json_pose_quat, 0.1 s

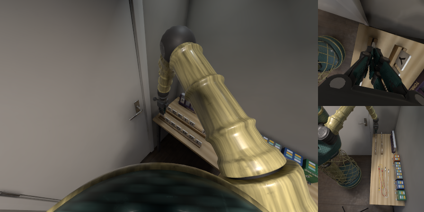R 788 -4 886, 1 0 -100, 76 -65 1, 4. Base. Head 2 48. Camera 129 3 1692, 67 2 -74, 3 -100 0
{"arm": {"position": [0.788, -0.004, 0.886], "rotation": [0.000, 0.908, 0.419, 0.006], "gripper": 0.004}, "base": [0.000, 0.000, 0.000], "head": [0.035, 0.838]}

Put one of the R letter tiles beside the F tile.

{"arm": {"position": [0.795, -0.016, 0.934], "rotation": [0.000, 0.908, 0.420, 0.003], "gripper": 0.000}}
